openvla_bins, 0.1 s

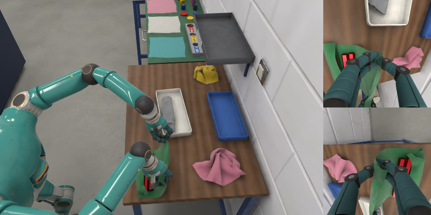R 10 295 1021, 34 62 70, -94 28 21, 0, tips 0 -7 146, 12 4 147, -12 5 148. L 15 137 1141, 34 62 71, 94 -26 -21, 0, tips 0 7 147, 12 -5 148, -12 -5 148. Base. Camera 1045, -1 -68 -74

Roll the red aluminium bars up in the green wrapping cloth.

123 126 126 127 124 132 0 128 128 128 128 128 128 128 128 128 121 125 125 128 124 132 0 128 128 128 128 128 128 128 128 128 128 128 128
